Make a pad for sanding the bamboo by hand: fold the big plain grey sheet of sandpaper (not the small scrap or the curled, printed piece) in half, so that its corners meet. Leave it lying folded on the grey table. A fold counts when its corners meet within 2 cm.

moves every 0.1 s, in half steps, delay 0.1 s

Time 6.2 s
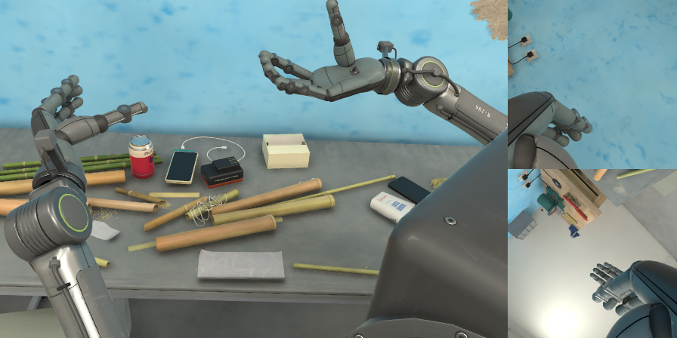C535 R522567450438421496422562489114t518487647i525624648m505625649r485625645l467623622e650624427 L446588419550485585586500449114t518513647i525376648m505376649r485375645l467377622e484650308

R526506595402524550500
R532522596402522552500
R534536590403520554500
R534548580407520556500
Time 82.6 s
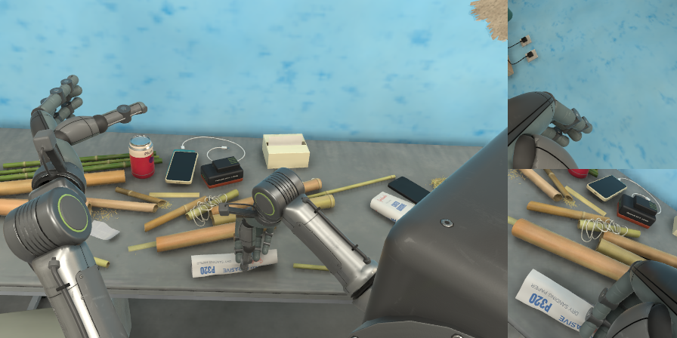C535 R505695441492597477480521596011t518541648i525570649m505570649r485571645l467573630e579660375 L446587419550485585586500449114t518513647i525376648m505376649r485375645l467377622e484650308

R507538518500494500500
R503542520
R501544520498498500500
R499540516496500500500
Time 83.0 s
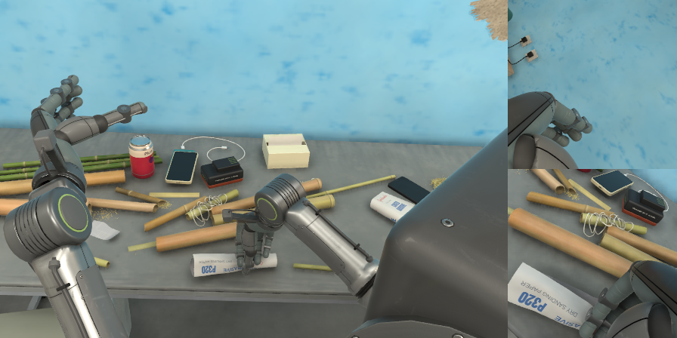C535 R505702444493597476478522595010t518541648i525569649m505569649r485571645l467573630e581660378 L446587419550485585586500450114t518513647i525376648m505376649r485375645l467377622e484650308

R499538512496500500500
R500530508496500500500i500502501
R500526504i500504501m500503501
Ri501505501m500503501
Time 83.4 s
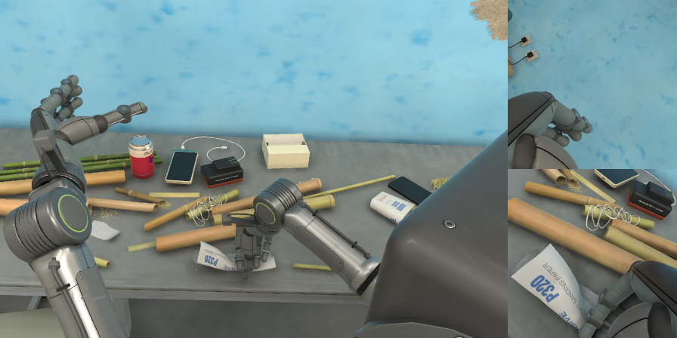C535 R504706445493596474478524595007t518541648i525566648m505567647r485568644l467573630e581659381 L446587419550485585586500450114t518513647i525376648m505376649r485375645l467377622e484650308

Ri501506502
Ri501507502m499506503r500504501
R502510498498500500500i500508503m499507504
Ri500509503r500505502
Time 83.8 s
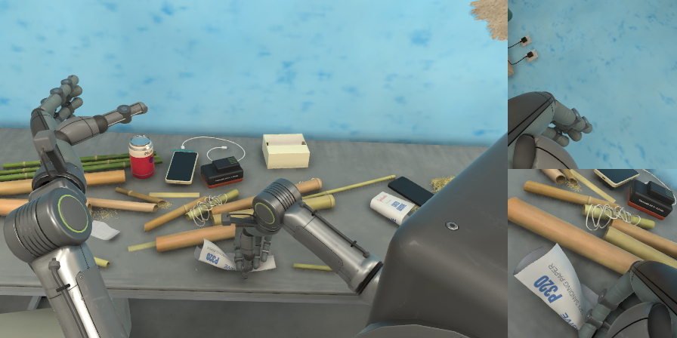C535 R504706446493596474478524595007t518541648i525566648m505567647r485569644l467573630e581659381 L446587419550485585586500449114t518513647i525376648m505376649r485375645l467377622e484650308

Rm499508505r500505502
Ri501510503m500509505r500505502
Rt500499500i501511503m500510505r499506502
R504510496t500500499
R504506496500500500500t500498499i501514502m500514504r499508502l500502500
R504502494502500500500t499500500i501512502m499512505r499506502l501500500
